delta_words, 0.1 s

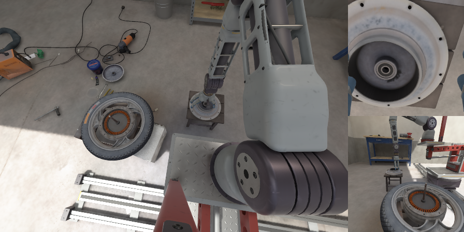R 195 781 389, 0 100 -1, -100 0 -1, 126, tips 18 -74 147, 18 74 147, -18 74 147, -18 -74 147. Base. Camera 1115, 0 93 36, 100 0 0

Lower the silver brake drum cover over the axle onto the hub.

R right 0
